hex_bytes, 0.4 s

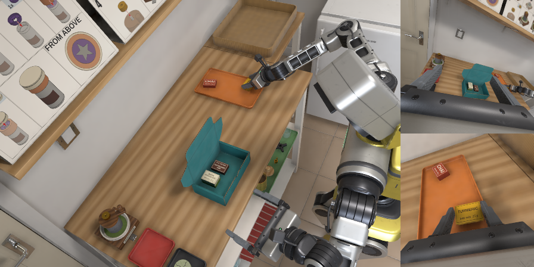R 33 1170 1151, -62 66 44, 58 0 82, 59. L -21 810 352, -73 22 64, 63 -16 76, 110. Base. Camera 1203, -13 79 60, 99 16 0

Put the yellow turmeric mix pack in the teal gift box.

91B77F66D8137FF7EC823800800800800800800000800800800
